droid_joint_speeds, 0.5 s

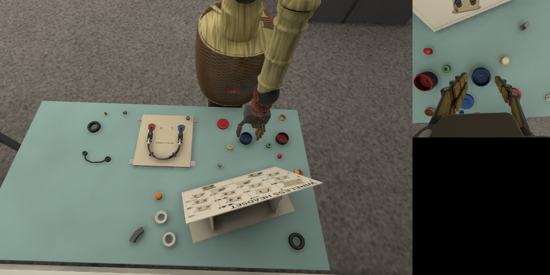R joints -11 16 53 105 -12 5 23, 391 69 61, 0 -2 -100, 0 -100 2, 71. Torso joints 363. Base. Camera 851 -122 887, -47 1 -88, -3 100 2

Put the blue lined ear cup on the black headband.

[-0.04, 0.00, 0.03, -0.03, 0.07, -0.01, -0.03, 0.46, 0.000, 0.000, 0.000, 0.000]
